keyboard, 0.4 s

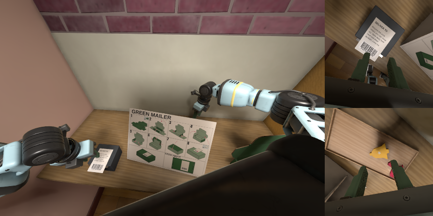R 227 516 500, -7 100 2, 72 4 69, 47. L -293 445 198, -2 96 29, 95 -7 30, 36. Base. Camera 633, 0 67 75, 100 0 0

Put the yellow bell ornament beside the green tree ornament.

R> a9 f38 w6 q1
